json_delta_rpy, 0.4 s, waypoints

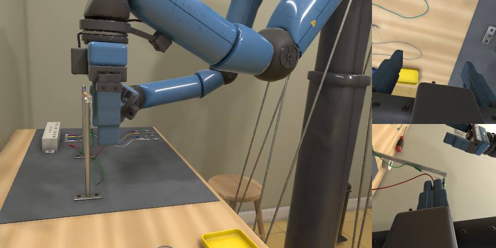R 558 20 171, 42 91 1, -44 20 88, 3. L 589 275 199, 0 0 -100, 0 -100 0, 94. Base. Camera 634 747 319, -34 -91 -23, -94 33 6

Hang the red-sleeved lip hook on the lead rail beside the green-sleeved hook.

{"right": {"position": {"x": 4.4, "y": -7.0, "z": -15.3}, "rotation": {"roll": -14.1, "pitch": -10.0, "yaw": 1.6}, "grip": 0.00}, "left": {"position": {"x": -0.2, "y": 0.1, "z": 0.0}}, "base": {"forward": -0.1, "left": 0.0, "turn_left": 0.0}}
